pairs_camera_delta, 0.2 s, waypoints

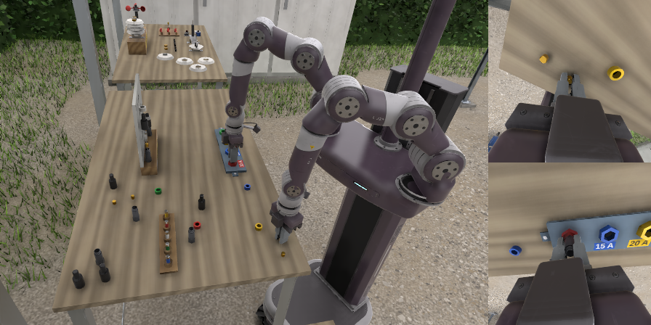R -46 -22 1323, -7 80 59, -29 -58 76, 18. L 120 237 1043, -8 81 59, -58 -52 63, 10. Base. Camera 815, 8 -80 -59

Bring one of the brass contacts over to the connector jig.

R: position x=+0 y=+1 z=+1 rotation rx=-0.2 ry=-0.2 rz=+0.2 grip=+17 | L: position x=+4 y=-13 z=-14 rotation rx=+0.4 ry=-0.1 rz=+0.2 grip=-10 | base forward=+0 left=+0 turn_left=+0.0
